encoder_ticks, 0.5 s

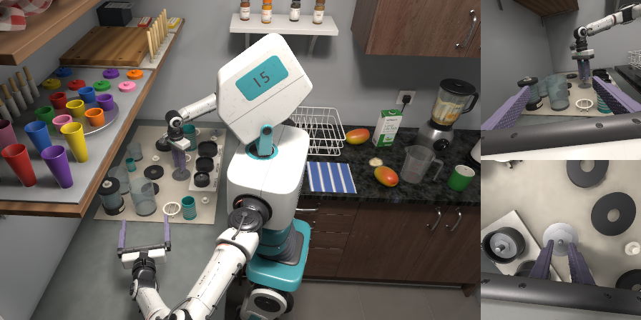R joints 95 45 -105 90 -87 78 -23, 506 -259 64, 0 0 -100, 92 -39 0, 30. L joints 88 83 -126 118 -146 -39 -151, 423 172 188, 47 -88 0, -88 -47 0, 128. Torso joints 397. Base. Camera -104 815 1105, 22 -74 -64, -96 -29 1
3124,2564,849,3077,1057,2935,1787,30,3050,2996,611,3389,387,1608,330,128,397,0,0,2048

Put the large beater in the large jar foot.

3099,2564,845,3070,1046,2910,1799,30,3050,2996,611,3389,387,1608,330,128,397,0,0,2048
